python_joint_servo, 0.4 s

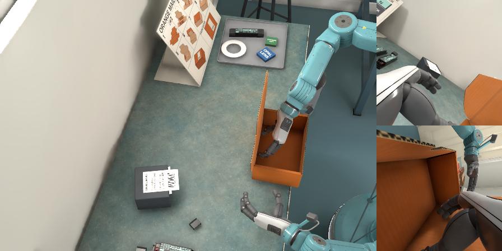R joints 98 25 -100 98 59 -32 -18, 584 23 851, 60 5 -80, -8 100 0, 76, tips 15 1 124, 21 93 126, 4 93 125. L joints 20 13 22 110 71 -62 35, 566 252 913, 33 -93 -17, -94 -34 0, 74, tips 15 -2 124, 21 -91 125, 4 -92 125. Torso joints 204. Base. Camera 577 889 2114, 18 -57 -80, -97 -23 -5
right.servo_j([1.713, 0.440, -1.744, 1.705, 1.030, -0.561, -0.321])
right.gripper.move(0.076)
right.move_thumb(0.015, 0.001, 0.124)
right.move_index(0.021, 0.093, 0.126)
right.move_middle(0.004, 0.093, 0.125)
left.servo_j([0.347, 0.218, 0.377, 1.913, 1.236, -1.081, 0.609])
left.gripper.move(0.074)
left.move_thumb(0.015, -0.002, 0.124)
left.move_index(0.021, -0.091, 0.125)
left.move_middle(0.004, -0.092, 0.125)
torso.move(0.204)
base.move(0.000, 0.000, 0.000)

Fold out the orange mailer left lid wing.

right.servo_j([1.706, 0.447, -1.736, 1.756, 1.164, -0.631, -0.246])
left.servo_j([0.347, 0.218, 0.377, 1.914, 1.235, -1.082, 0.607])
left.move_index(0.021, -0.092, 0.125)
